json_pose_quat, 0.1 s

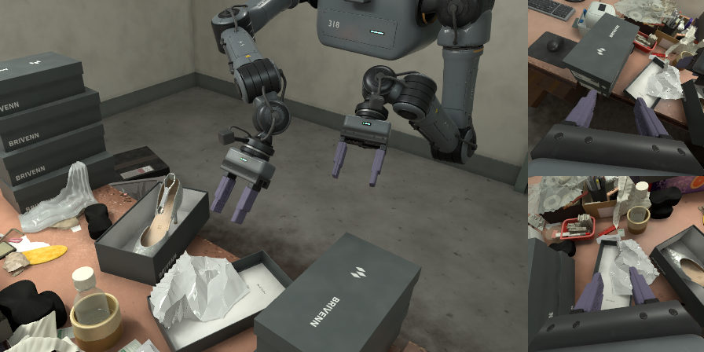R 657 95 216, 63 3 -78, 5 -100 0, 47. L 437 244 269, 67 23 -71, 33 -94 0, 67. Base. Camera 1142 624 729, -64 -57 -51, -68 74 2
{"right": {"position": [0.657, 0.095, 0.216], "rotation": [0.008, -0.942, -0.024, -0.334], "gripper": 0.047}, "left": {"position": [0.437, 0.244, 0.269], "rotation": [0.063, -0.911, -0.155, -0.377], "gripper": 0.067}, "base": [0.000, 0.000, 0.000]}

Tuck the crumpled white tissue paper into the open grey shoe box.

{"right": {"position": [0.657, 0.095, 0.196]}, "left": {"position": [0.437, 0.244, 0.248]}}
